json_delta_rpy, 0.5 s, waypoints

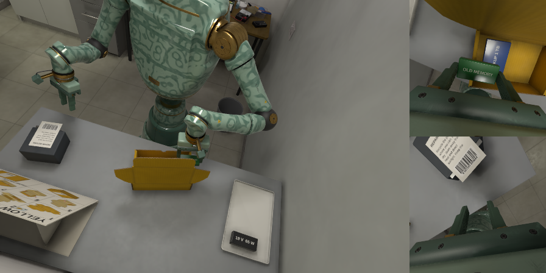R 438 -195 119, 25 6 -97, -3 -100 -7, 39. L 326 331 119, 13 10 -99, 55 -83 -1, 77. Base. Camera 731 485 901, -55 -17 -82, -54 82 19

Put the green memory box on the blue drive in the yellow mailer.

{"right": {"position": {"x": -0.2, "y": 0.1, "z": -0.3}, "rotation": {"roll": 0.1, "pitch": 0.1, "yaw": 0.0}}, "left": {"position": {"x": 38.0, "y": -42.5, "z": 3.1}, "rotation": {"roll": 0.0, "pitch": -1.1, "yaw": 3.6}, "grip": 0.68}}
